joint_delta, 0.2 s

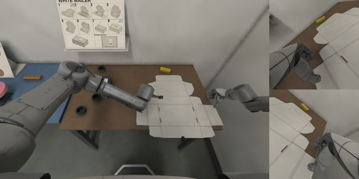R joints 58 76 -117 79 -9 -2 123, 574 -545 78, -13 0 -99, 99 -1 -13, 59, tips 13 13 134, 25 88 135, 6 89 135, -11 89 131. L joints 71 17 -106 91 35 -67 113, 577 -76 78, -13 1 -99, -99 1 13, 64, tips 12 -11 134, 25 -91 136, 6 -90 136, -11 -91 132. Torso joints 888. Base. Head 0 52. Camera 132 -4 780, 62 0 -79, 0 -100 0

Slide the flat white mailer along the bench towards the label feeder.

R458482541473496500489501t500500500i500500500m500499500r500500500 L482488490471482516509494t500494500i500505499m500502500r500501500 B500500500 E500500
